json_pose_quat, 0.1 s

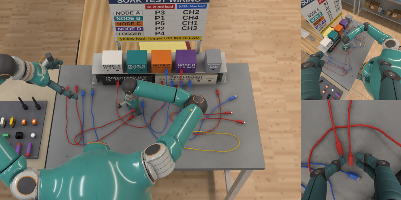R 430 -199 877, 5 -3 -100, 92 40 3, 24, tips 0 -21 145, 12 21 147, -12 20 146. L 294 29 1415, 19 -60 -78, -95 -30 0, 126, tips 0 75 145, 12 -74 147, -12 -74 147. Base. Camera -428 -143 2433, 50 -8 -86, -19 -98 -2
{"right": {"position": [0.430, -0.199, 0.877], "rotation": [0.028, 0.548, 0.836, 0.002], "gripper": 0.024, "thumb": [0.000, -0.021, 0.145], "index": [0.012, 0.021, 0.147], "middle": [-0.012, 0.020, 0.146]}, "left": {"position": [0.294, 0.029, 1.415], "rotation": [0.197, 0.760, -0.557, 0.271], "gripper": 0.126, "thumb": [0.000, 0.075, 0.145], "index": [0.012, -0.074, 0.147], "middle": [-0.012, -0.074, 0.147]}, "base": [0.000, 0.000, 0.000]}

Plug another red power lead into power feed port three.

{"right": {"position": [0.430, -0.198, 0.873], "rotation": [0.027, 0.548, 0.836, 0.002], "gripper": 0.025, "thumb": [0.000, -0.021, 0.146], "index": [0.012, 0.021, 0.146]}, "left": {"position": [0.295, 0.029, 1.414]}}
